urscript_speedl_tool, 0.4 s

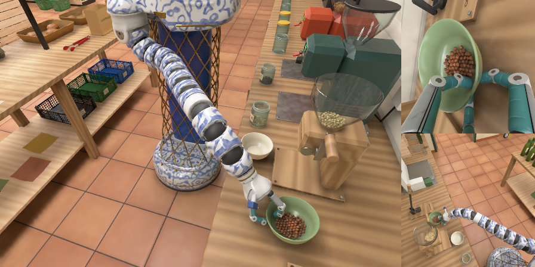R 223 653 309, 59 64 -50, -49 77 41, 17, tips 0 0 133, 20 16 133, -20 14 134. Camera 672, -1 69 72, 100 2 0

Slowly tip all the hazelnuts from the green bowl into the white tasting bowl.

speedl(in_tool([0.000, 0.000, 0.000, 0.00, 0.00, 0.00]), a=5)
rq_move(207)
set_thumb([0.000, 0.006, -0.001])
set_index([0.002, 0.000, 0.000])
set_middle([0.000, 0.000, 0.000])
